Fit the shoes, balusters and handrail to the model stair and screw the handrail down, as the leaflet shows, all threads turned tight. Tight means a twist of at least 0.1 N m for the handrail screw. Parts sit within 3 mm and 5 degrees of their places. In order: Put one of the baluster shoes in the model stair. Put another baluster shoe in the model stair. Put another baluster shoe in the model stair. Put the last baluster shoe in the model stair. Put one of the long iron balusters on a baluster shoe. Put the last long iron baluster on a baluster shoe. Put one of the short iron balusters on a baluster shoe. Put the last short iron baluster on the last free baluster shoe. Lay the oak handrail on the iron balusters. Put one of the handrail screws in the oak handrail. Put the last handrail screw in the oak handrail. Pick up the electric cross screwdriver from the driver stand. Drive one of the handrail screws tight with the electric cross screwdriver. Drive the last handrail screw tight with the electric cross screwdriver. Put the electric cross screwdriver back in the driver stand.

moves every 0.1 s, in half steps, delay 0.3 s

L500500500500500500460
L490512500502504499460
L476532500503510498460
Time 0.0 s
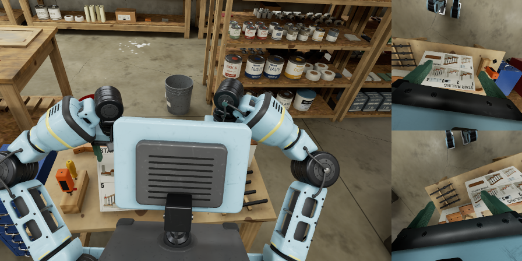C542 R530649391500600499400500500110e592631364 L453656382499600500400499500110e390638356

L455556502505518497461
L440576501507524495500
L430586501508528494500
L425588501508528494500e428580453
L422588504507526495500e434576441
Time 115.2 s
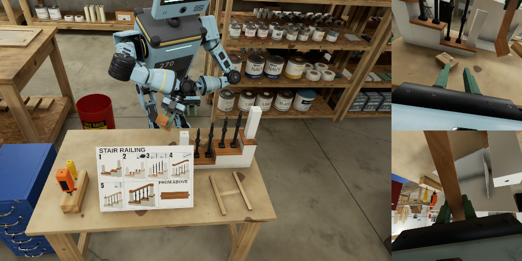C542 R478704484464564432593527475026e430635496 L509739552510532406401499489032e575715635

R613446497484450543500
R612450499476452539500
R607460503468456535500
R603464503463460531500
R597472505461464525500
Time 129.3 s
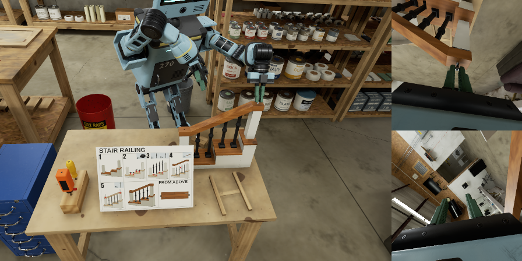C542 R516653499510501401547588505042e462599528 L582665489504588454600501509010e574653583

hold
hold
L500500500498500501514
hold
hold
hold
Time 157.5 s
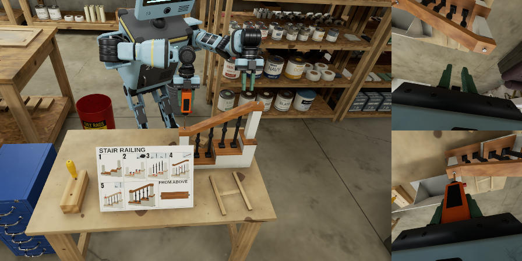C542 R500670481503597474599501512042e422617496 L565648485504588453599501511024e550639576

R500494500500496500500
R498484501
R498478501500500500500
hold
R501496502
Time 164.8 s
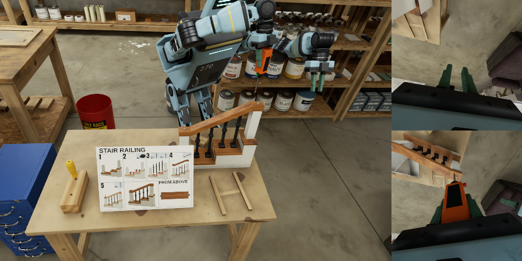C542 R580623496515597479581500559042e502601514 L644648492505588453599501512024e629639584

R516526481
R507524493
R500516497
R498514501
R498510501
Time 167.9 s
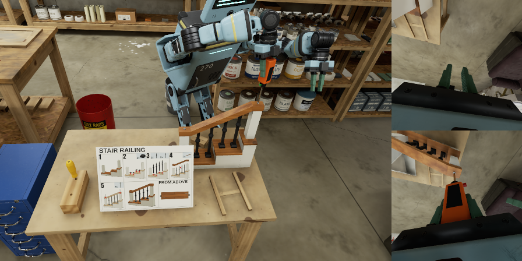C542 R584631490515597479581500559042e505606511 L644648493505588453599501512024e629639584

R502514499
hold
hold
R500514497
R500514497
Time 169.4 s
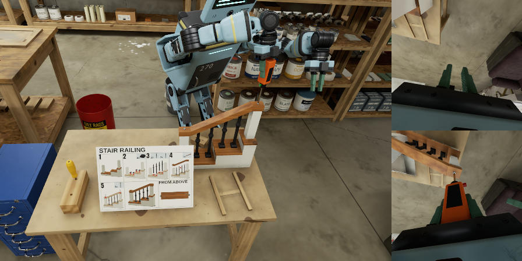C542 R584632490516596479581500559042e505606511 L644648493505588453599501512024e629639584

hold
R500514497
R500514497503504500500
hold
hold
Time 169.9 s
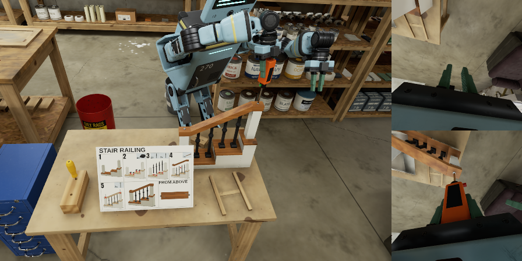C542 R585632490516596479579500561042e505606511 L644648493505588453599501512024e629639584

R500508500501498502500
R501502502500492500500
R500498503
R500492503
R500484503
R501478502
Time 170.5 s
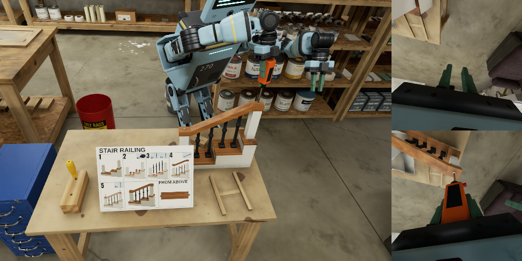C542 R585632490516596479578500562042e504607511 L644648492505588453599501512024e629639584

R500486500
hold
hold
R500498500
R498494501 L501500504
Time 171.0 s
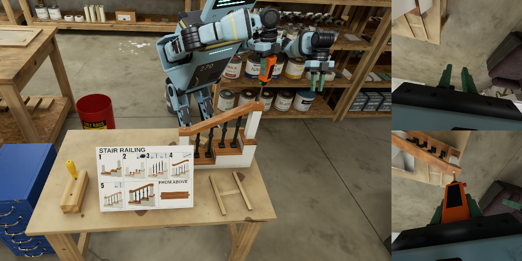C542 R585629491517596480577500563042e505606512 L644648493505588453599501512024e629639584

R496480498 L504500524
R486466490 L509502545
R466472475 L519502558500502500500
R448488461 L524500562
R447498459 L520500557
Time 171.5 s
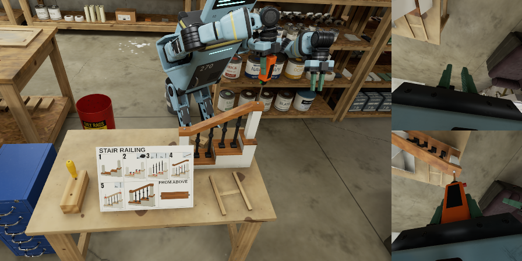C542 R584628490517596480577500563042e505605512 L644648494505588453599501512024e631641585

R455498468 L514502551
R471498479 L510502539500498500500
R485498489 L508502526e519502521
R492500496 L504500512
R496500498
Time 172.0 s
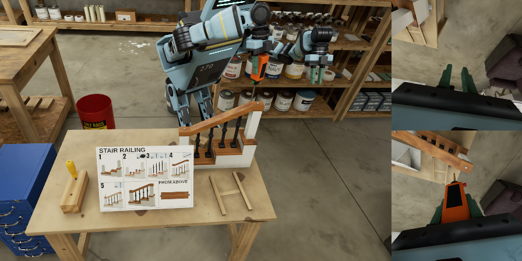C542 R573624482517596480577500563042e496605509 L649648509504588453599501511024e642650594

hold
hold
hold
B499498500
B496494500
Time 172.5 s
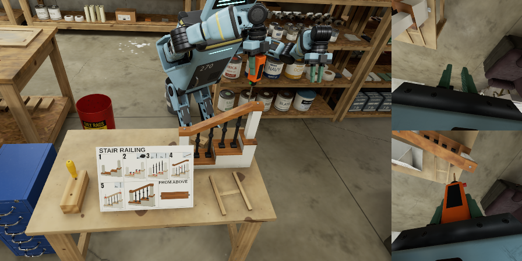C542 R570624480517596480577500563042e495606508 L650648513505588453599501512024e645651597

B493489500
B491484500
B489480500
B486477500
B484473500
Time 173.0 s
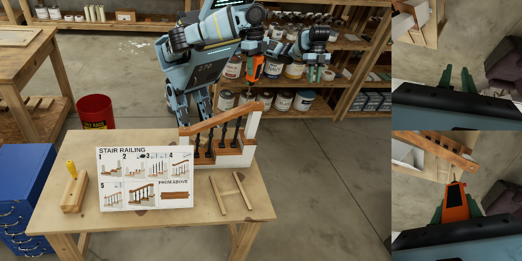C542 R567624480516596480577500563042e492606508 L647648513505588453599501512024e642651597

B482470500
B481468500
B480466500
B479464500
B478463500
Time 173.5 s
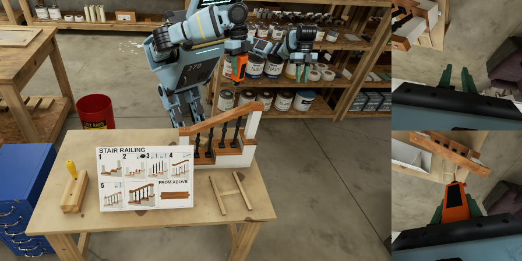C542 R550624478517596480577500563042e476606507 L630648511505588453599501512024e627651596

B477462500
B477462500
B478463500
L500500500 B479464500
B480466500
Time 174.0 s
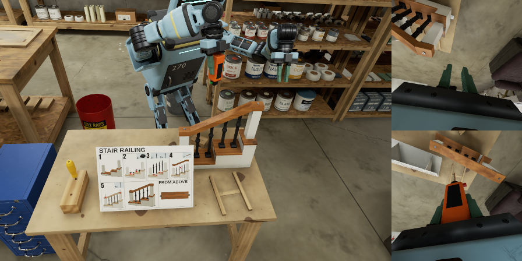C542 R525624476517596480577500563042e449606504 L605648508505588453599501512024e599651593

B481468500
B483471500
B485474501
B487478501
R503498500 B489481500
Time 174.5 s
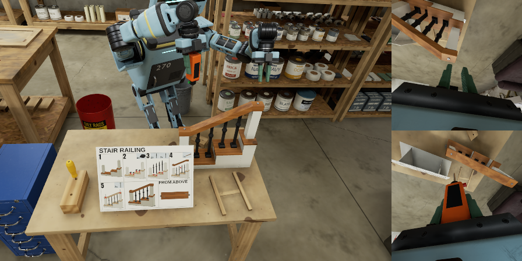C542 R505624474517596480577500563042e431606502 L585648506505588453599501512024e582651591

B491485499
B494490500
B496494500
hold
hold
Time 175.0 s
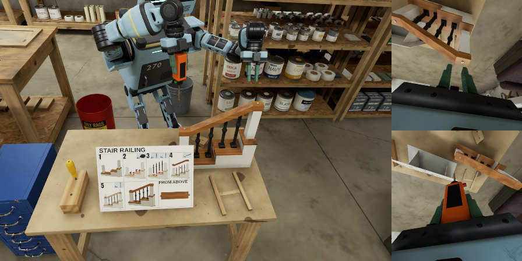C542 R493624472517596480577500563042e418606501 L573648505505588453599501512024e568651590

hold
hold
hold
R483506483500502500500
R464514462
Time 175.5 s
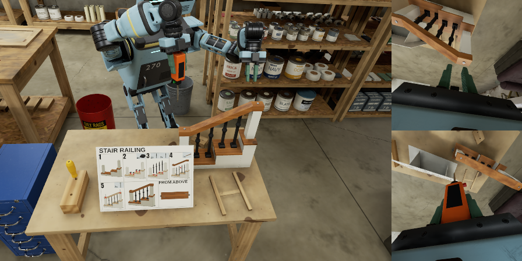C542 R492624472517596480577500563042e416606501 L572648505505588453599501512024e567651590

R443524440499504498500
R430530425497506500500
R422534420498508501500
R419534423497510500500
R418538426499510498500
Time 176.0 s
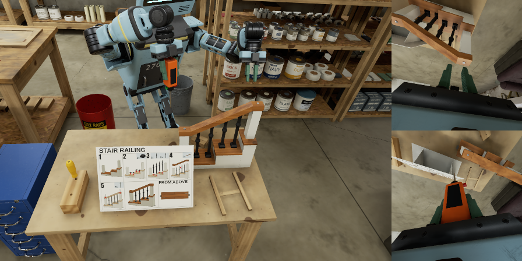C542 R483628463517596478579500561042e410609498 L572648505505588453599501512024e567651590

R415542428500510500500e440526491
R413546432500510500500
R412546437499510498500
R411550443502512499500
R410550446502514499500
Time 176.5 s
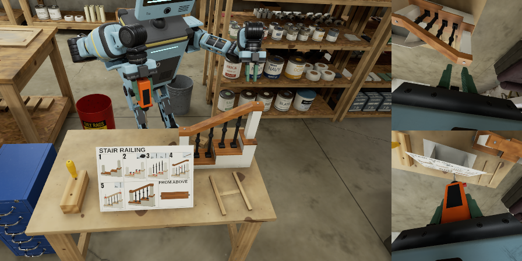C542 R460640442515596476584500554042e394617493 L572648505505588453599501512024e567651590

R410552448502514499500
R408554450502514499500
R407558455502514499500
R408562460500514500500
R410566466500514500500e452528512
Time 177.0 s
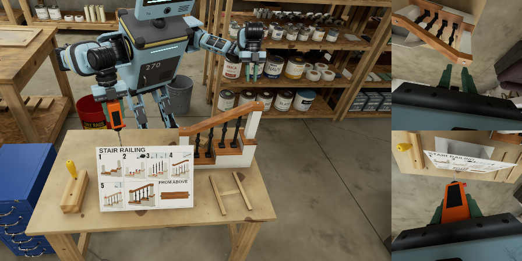C542 R435654427513596476590499544042e379627492 L572648505505588453599501512024e566651590

R410570473500516500500
R410572480501516502500
R412578486501516502500
R415580491501516502500
R417582497501514502500
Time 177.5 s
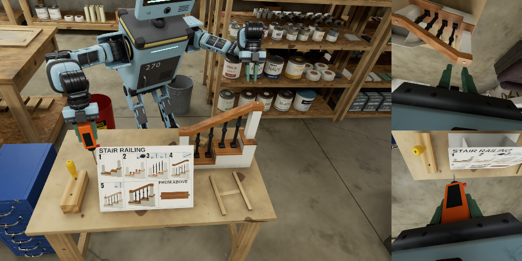C542 R410673418510596475595498531042e365636495 L572648505505588453599501512024e566650590

R420582500501514502500
R423580503500514503500
R438568502498512501500
R455552502500510500500
R477536502
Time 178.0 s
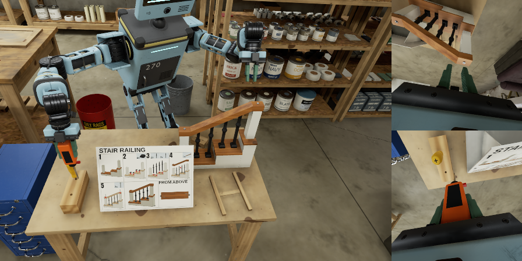C542 R387695417505597475599499517042e354645500 L572648505505588453599501512024e566650590

R493522500
R500508500
hold
R501498502
hold
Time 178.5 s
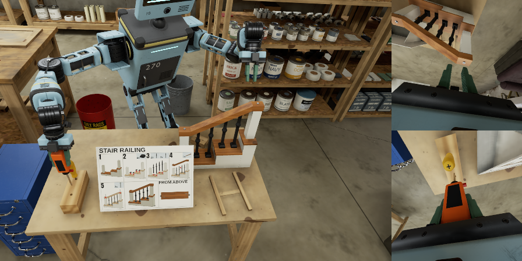C542 R379707417503597474599500511042e350649503 L572648505505588453599501512024e566650590

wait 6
R501496502
hold
hold
R500498500
R500498497498500501500
R502498479
R503500463
R501508467
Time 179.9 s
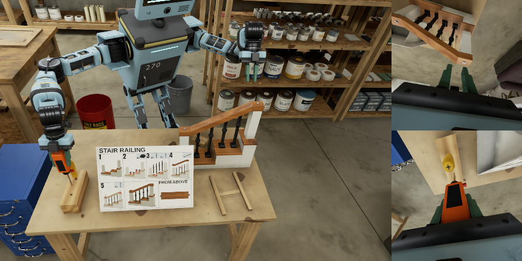C542 R379707417503597474599500511042e349649503 L572648505505588453599501512024e566650590

R499516481
R500520493
R500520500e503496498
R500518500e503496498
R500516500
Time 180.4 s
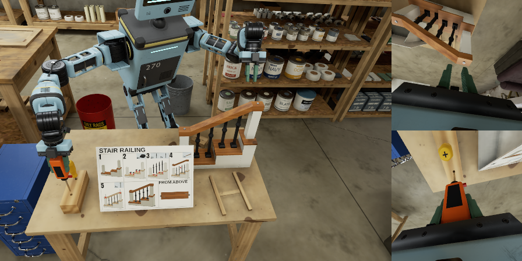C542 R379709411502596474599501511042e356650499 L572648505505588453599501512024e566650590

R500518500
R498524501
R501538502
R501550502
R500548500
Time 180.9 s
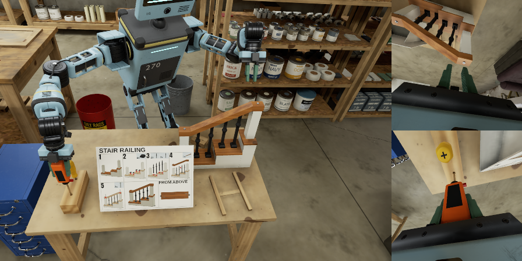C542 R379716410502596474599501511042e357650498 L572648505505588453599501512024e567651590

R500538500
R500526500
R500516500
R500506500
hold
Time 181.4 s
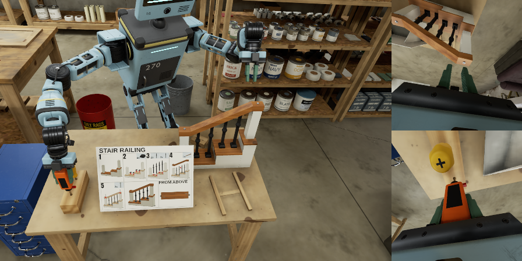C542 R379727411502596474599501511042e359654497 L572648505505588453599501512024e567651590

R500498500
hold
R500500500500500500518
hold
hold
hold
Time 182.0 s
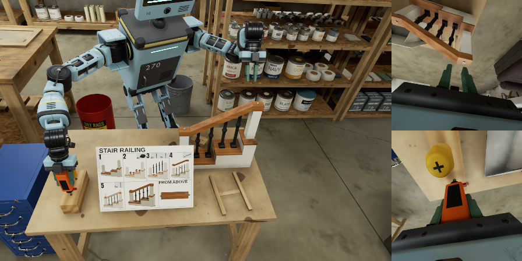C542 R379730411502596474599501511042e359655496 L572648505505588453599501512024e567651590

R500496500
R500472500
R500440500
R500408503
R500392503
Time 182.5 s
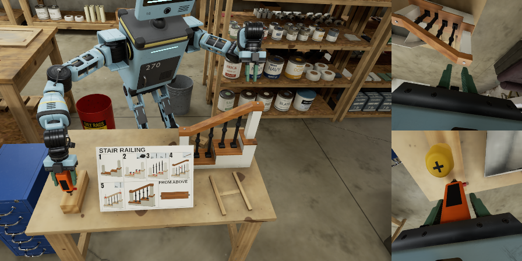C542 R379729411502597474599501511060e359654497 L572648505505588453599501512024e567651590

R500402500
R500422500
R500448500
R500468500
R500486500
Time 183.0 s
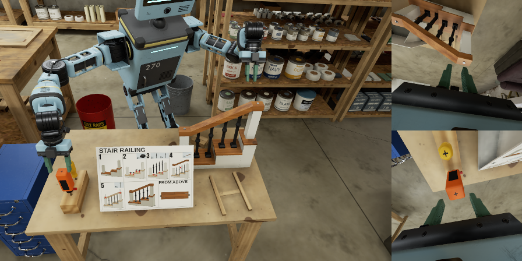C542 R379706411503596474599500511060e356649499 L572648505505588453599501512024e567651590

hold
hold
hold
hold
hold
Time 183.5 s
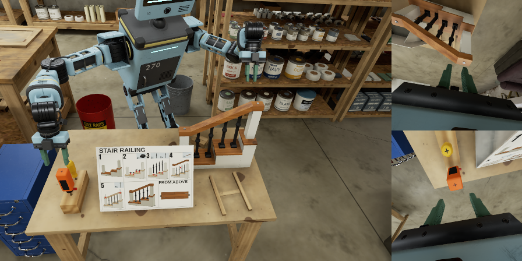C542 R379698411503597474599500511060e356647499 L572648505505588453599501512024e567651590

hold
hold
hold
hold
hold
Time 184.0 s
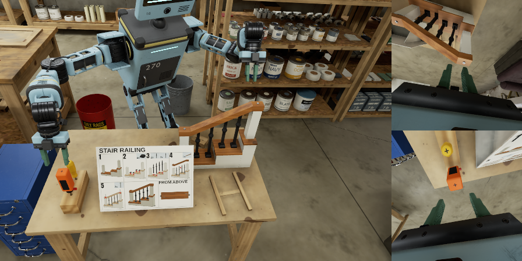C542 R379698411503597474599500511060e356647499 L572648505505588453599501512024e567651590

hold
hold
hold
hold
hold
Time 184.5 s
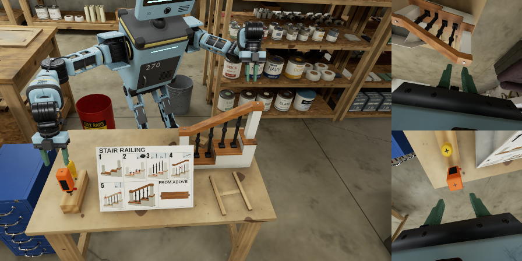C542 R379698411503597474599500511060e356647499 L572648505505588453599501512024e567651590

done
